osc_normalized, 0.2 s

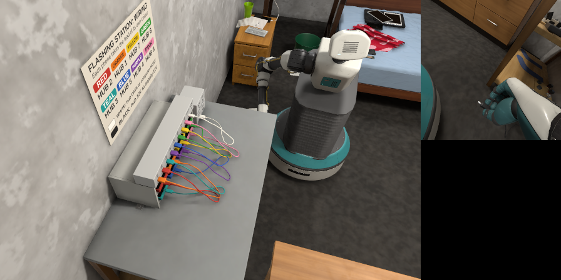R 300 -288 281, -12 19 -97, 96 26 -7, 5, tips 16 32 125, 21 54 125, 4 50 122, -10 40 66, -21 39 59. Base. Camera 1536 -151 1768, -61 -22 -76, -34 94 0

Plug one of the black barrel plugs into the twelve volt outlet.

[0.026, -0.055, 0.172, 0.058, -0.008, -0.187, 1.00, 0.000, 0.000, 0.000, 0.000, 0.000, 0.000, 0.000, 0.000, 0.000, 0.000, 0.000, 0.000, 0.000, 0.000, 0.000, 0.000, 0.000, 0.000]
